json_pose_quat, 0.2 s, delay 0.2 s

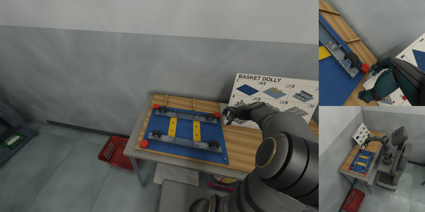R 499 -105 979, 4 1 -100, 100 8 4, 50, tips 13 8 105, 20 71 106, 5 71 105. Base. Head 11 45. Camera 19 175 1496, 69 14 -71, 19 -98 0
{"arm": {"position": [0.499, -0.105, 0.979], "rotation": [0.010, 0.677, 0.735, 0.019], "gripper": 0.050, "thumb": [0.013, 0.008, 0.105], "index": [0.020, 0.071, 0.106], "middle": [0.005, 0.071, 0.105]}, "base": [0.000, 0.000, 0.000], "head": [0.194, 0.786]}

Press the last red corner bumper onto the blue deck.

{"arm": {"position": [0.466, -0.177, 0.979], "rotation": [0.003, 0.656, 0.755, 0.002], "gripper": 0.051, "thumb": [0.013, 0.007, 0.105], "middle": [0.006, 0.071, 0.105]}}
